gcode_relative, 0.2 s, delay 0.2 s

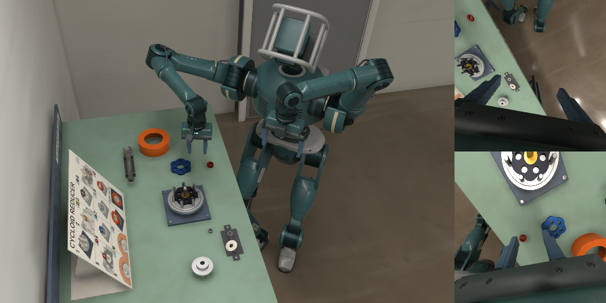R 360 -227 150, 0 0 -100, 42 -91 0, 46. L 401 113 346, 0 0 -100, 0 100 0, 110. Base. Camera 1528 449 1408, -66 -31 -68, -45 89 3

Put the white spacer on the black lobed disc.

M100 (base) 12.4 23.8 -6.7
